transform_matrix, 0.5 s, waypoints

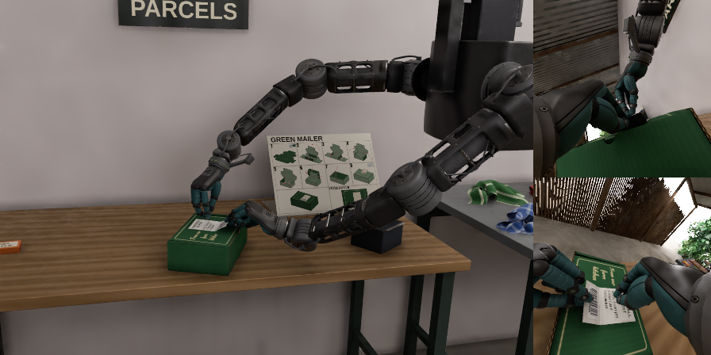R 701 -179 117, 6 14 -99, 76 63 13, 0, tips 15 44 123, 24 51 126, 6 53 125, -10 41 60. L 642 -150 102, 82 -42 -40, -44 0 -90, 0, tips 16 -41 124, 17 -51 126, 6 -45 63, -10 -43 56. Base. Camera 885 1236 597, -24 -94 -25, -97 24 3
right matrix: -0.645 0.762 0.056 0.701 0.761 0.633 0.142 -0.179 0.073 0.134 -0.988 0.117; gripper: 0.000; thumb: 0.015 0.044 0.123; index: 0.024 0.051 0.126; middle: 0.006 0.053 0.125; ring: -0.010 0.041 0.060
left matrix: -0.376 -0.439 0.816 0.642 -0.909 0.005 -0.416 -0.150 0.179 -0.899 -0.401 0.102; gripper: 0.000; thumb: 0.016 -0.041 0.124; index: 0.017 -0.051 0.126; middle: 0.006 -0.045 0.063; ring: -0.010 -0.043 0.056
base: 0.000 0.000 0.000

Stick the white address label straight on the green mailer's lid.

right matrix: -0.646 0.761 0.058 0.701 0.760 0.634 0.143 -0.179 0.072 0.136 -0.988 0.093; thumb: 0.015 0.046 0.123; index: 0.023 0.049 0.125; middle: 0.005 0.052 0.124
left matrix: -0.376 -0.439 0.816 0.642 -0.909 0.004 -0.416 -0.150 0.179 -0.899 -0.401 0.102; thumb: 0.019 -0.049 0.122; index: 0.018 -0.042 0.122
